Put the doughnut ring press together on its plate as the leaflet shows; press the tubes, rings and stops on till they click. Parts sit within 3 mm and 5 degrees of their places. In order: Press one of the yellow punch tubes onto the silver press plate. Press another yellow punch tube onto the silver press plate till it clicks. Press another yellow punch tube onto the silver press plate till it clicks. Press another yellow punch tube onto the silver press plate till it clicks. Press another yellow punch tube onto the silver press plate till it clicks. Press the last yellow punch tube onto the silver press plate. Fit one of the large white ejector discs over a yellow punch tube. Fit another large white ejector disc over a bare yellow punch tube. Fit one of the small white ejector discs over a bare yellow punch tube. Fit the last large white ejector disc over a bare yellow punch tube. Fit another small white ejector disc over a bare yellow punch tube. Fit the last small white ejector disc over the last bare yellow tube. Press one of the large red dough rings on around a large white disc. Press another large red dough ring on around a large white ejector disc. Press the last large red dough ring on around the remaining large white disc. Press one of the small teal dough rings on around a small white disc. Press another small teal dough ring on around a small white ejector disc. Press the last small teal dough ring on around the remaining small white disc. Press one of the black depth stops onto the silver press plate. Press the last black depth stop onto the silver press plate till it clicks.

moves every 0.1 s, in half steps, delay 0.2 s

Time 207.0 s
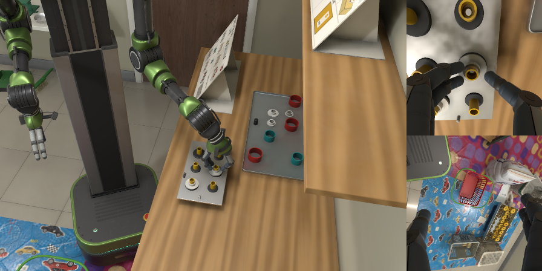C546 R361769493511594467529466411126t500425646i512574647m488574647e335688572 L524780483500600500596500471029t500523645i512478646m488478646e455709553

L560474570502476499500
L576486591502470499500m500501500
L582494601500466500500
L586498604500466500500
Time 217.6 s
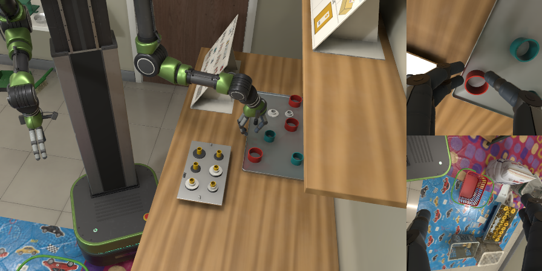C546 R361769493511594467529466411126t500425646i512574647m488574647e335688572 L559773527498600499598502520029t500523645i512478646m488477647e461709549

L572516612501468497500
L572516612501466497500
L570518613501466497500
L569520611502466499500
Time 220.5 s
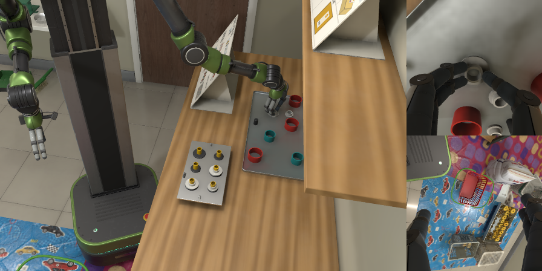C546 R361769493511594467529466411126t500425646i512574647m488574647e335688572 L591791577500600500577500564020t500519645i512482646m488483646e499700554

L497478497i500505499
L496456495
L493440494
L478438481500502500500
L453446459500504500500
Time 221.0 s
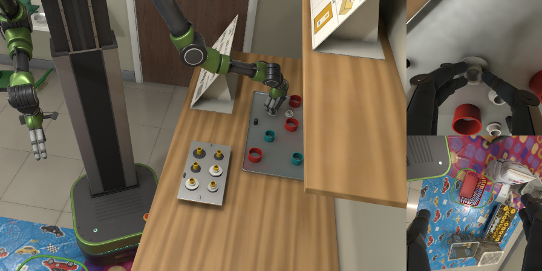C546 R361769493511594467529466411126t500425646i512574647m488574647e335688572 L590789577500600500577500564019t500519645i512482646m488484646e497701554

L428458436500506500500
L409468418500508500500
L399474411500508500500
L396480409500508500500
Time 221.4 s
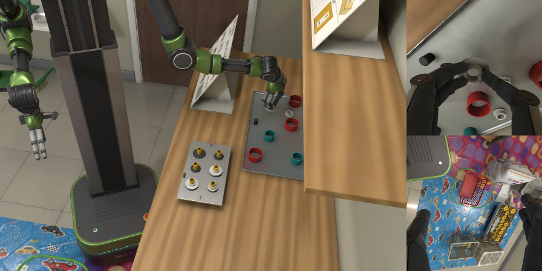C546 R361769493510594467529466411126t500425646i512574647m488574647e335688572 L584778571500600500578500563019t500519645i512482646m488484646e486705551

L394484409501508502500
L393486408499510503500
L393486408498510501500
L395486407498508501500
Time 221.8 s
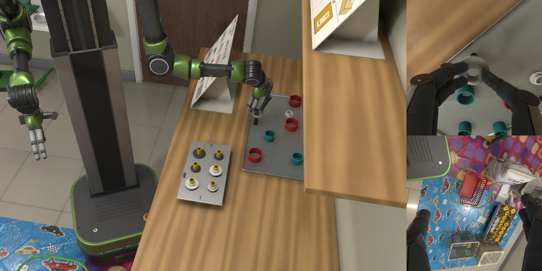C546 R361769493510594467529466411126t500425646i512574647m488574647e335688572 L567774556500600501581499559019t500519645i512482646m488484646e467709549

L395488407500508500500
L395490407501508502500
L393494408499510503500
L393498408498510501500
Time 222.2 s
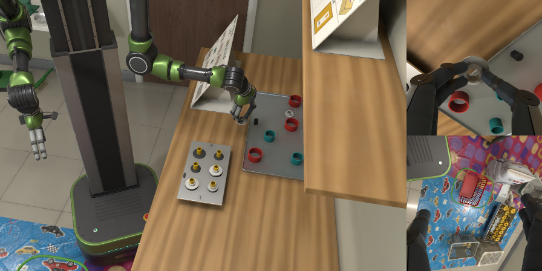C546 R361769493510594467529466411126t500425646i512574647m488574647e335688572 L551772543500600500584499555019t500519645i512482646m488484646e451709551

L393500408498510501500
L395504407498508501500
L395506407499508503500
L397510408499508503500
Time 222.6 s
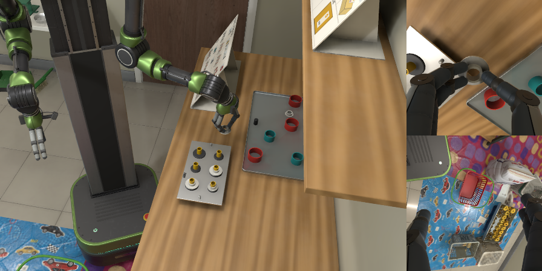C546 R361769493511594467529466411126t500425646i512574647m488574647e335688572 L530770525501600501587499549019t500519645i512482646m488484646e442707560

L409516420499508503500
L431522439
L458522460
L479514479
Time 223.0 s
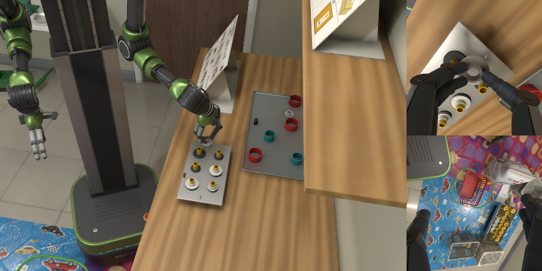C546 R361769493511594467529466411126t500425646i512574647m488574647e335688572 L513771510500600501589499545019t500519645i512482646m488484646e444707568

L493506490500502500500
hold
L499502498
hold
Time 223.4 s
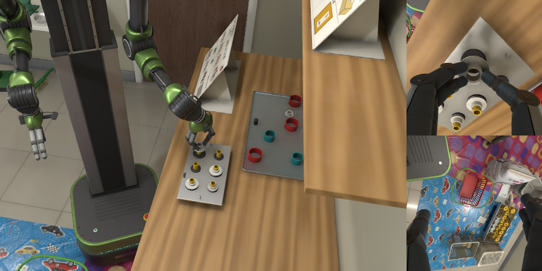C546 R361769493511594467529466411126t500425646i512574647m488574647e335688572 L507774506500600500590500544019t500519645i512482646m488484646e447707568

L499504498
L497508499
L497510499
L497512499i500505498m500503499
L499512498
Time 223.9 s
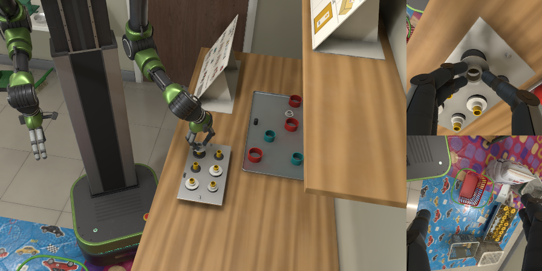C546 R361769493511594467529466411126t500425646i512574647m488574647e335688572 L507774506500600500590500544019t500519645i512482646m488484646e447707568

L499514498
L498518496
L498524496
L498528496
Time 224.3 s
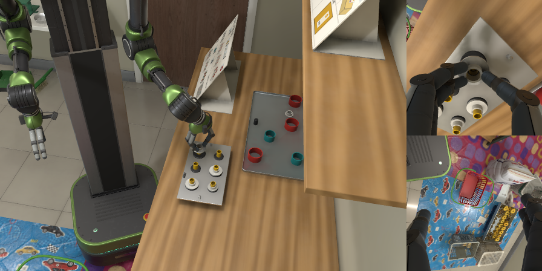C546 R361769493511594467529466411126t500425646i512574647m488574647e335688572 L507776506500600500590500544019t500519645i512482646m488483646e447707568

L499528498
L501522497
L499514498
L498508496t500497499i500503499m500502499
